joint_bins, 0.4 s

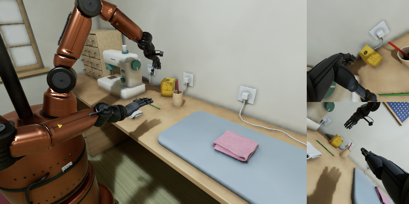R joints -6 96 59 97 -146 14 60, 267 387 108, -11 55 -83, 3 84 55, 25, tips 47 87 62, 22 120 81, 4 129 85, -15 122 81. L joints 67 5 -10 106 123 -30 -96, 80 681 214, 1 0 -100, 45 -89 0, 81, tips 12 18 99, 18 -97 100, 3 -98 101, -11 -98 98. Torso joints 23. Camera 845 -27 523, -67 59 -44, 68 74 -5

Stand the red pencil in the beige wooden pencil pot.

128 128 128 128 128 128 128 77 128 128 128 128 128 128 128 128 128 128 128 128 127 126 129 131 126 127 131 255 128 128 128 128 128 128 128 128 128 128 128 128 128
